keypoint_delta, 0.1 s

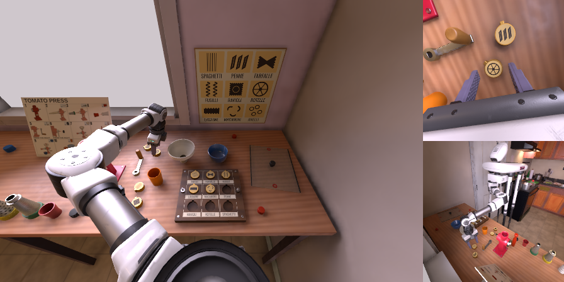R -288 563 550, -27 96 1, 6 1 100, 56. Base. Head 0 43. Camera 609, 0 68 73, 100 0 0

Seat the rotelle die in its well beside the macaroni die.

R496506499500500500501500500 B500500500 E499499
